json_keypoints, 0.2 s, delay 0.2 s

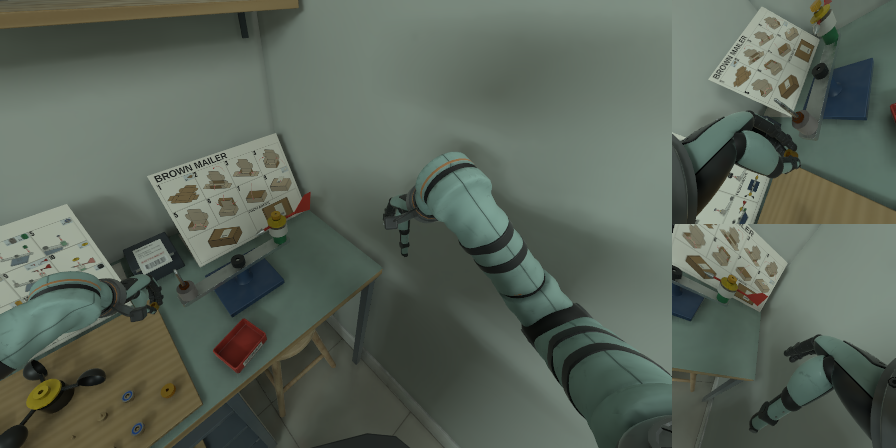R 452 -215 302, -1 0 -100, 100 -2 -1, 81, tips 13 -10 103, 18 89 104, 3 90 105. L 482 305 151, 0 0 -100, -100 8 0, 7, tips 13 -29 105, 21 -47 105, 5 -49 105. Base. Camera 100 -16 685, 72 -15 -68, -20 -98 1
{"right": {"points": [452.6, -215.0, 422.5, 401.7, -213.3, 302.7, 502.2, -215.7, 302.2], "thumb": [12.7, -10.4, 103.3], "index": [17.8, 89.0, 104.3], "middle": [3.4, 89.6, 105.3]}, "left": {"points": [481.9, 304.7, 270.8, 469.1, 305.7, 150.7, 495.7, 303.6, 150.8], "thumb": [13.4, -28.5, 104.8], "index": [20.6, -47.0, 105.3], "middle": [4.8, -48.6, 105.4]}, "base": [0.0, 0.0, 0.000]}

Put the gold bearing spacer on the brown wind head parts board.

{"right": {"points": [453.2, -215.3, 422.2, 402.2, -213.6, 302.5, 502.8, -216.0, 301.9], "thumb": [12.6, -10.3, 103.3]}, "left": {"points": [436.3, 333.5, 188.6, 426.6, 334.3, 68.6, 446.5, 332.7, 68.7], "thumb": [13.4, -37.7, 102.7], "index": [19.4, -42.4, 103.7], "middle": [4.9, -43.5, 103.3]}, "base": [0.1, 0.1, 0.001]}
